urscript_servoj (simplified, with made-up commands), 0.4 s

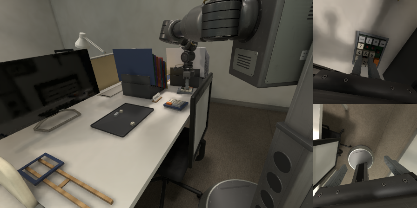R joints 124 25 -103 141 -67 21 -153, 351 -163 1034, 0 0 -100, 0 -100 0, 110. L joints 87 18 -110 68 -69 5 30, 608 209 799, 0 0 -100, 93 -37 0, 18. Torso joints 709. Camera -436 486 1184, 90 -4 -43, -7 -100 -6
right: servoj([2.1680, 0.4397, -1.7963, 2.4655, -1.1675, 0.3643, -2.6734])
right: rq_move(0)
left: servoj([1.5156, 0.3171, -1.9219, 1.1883, -1.2082, 0.0843, 0.5168])
left: rq_move(214)
set_torso([0.709])

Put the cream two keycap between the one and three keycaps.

left: servoj([1.5066, 0.3167, -1.9241, 1.1831, -1.2010, 0.0797, 0.5129])
left: rq_move(219)
